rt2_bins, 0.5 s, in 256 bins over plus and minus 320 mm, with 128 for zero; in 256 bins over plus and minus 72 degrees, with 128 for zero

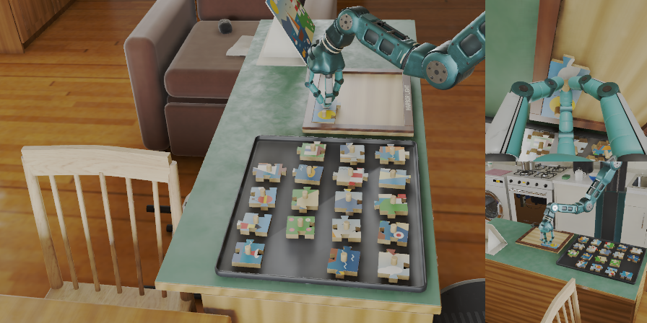R 464 -372 40, 0 0 -100, -90 44 0, 8, tips 0 -13 152, 11 6 152, -10 6 152. Base. Camera 618 1096 879, 5 -82 -57, -100 0 -7

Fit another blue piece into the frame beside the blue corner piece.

0 128 128 128 128 128 128 223 128 123 129 133 131 130 124 131 129 128 128 128
